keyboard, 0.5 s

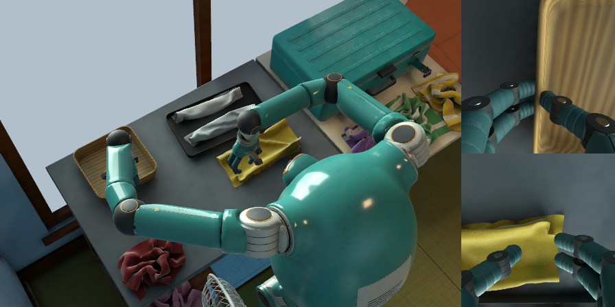R 78 1596 941, -2 100 -1, -84 -3 -54, 33, tips 0 -26 145, 12 24 147, -12 24 147. L -288 1636 886, 2 100 -5, -57 5 82, 0, tips 0 9 145, 12 -9 146, -12 -8 147. Base. Camera 2466, 2 85 52, 100 -2 0

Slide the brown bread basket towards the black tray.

L> d32 r1 s15 x1
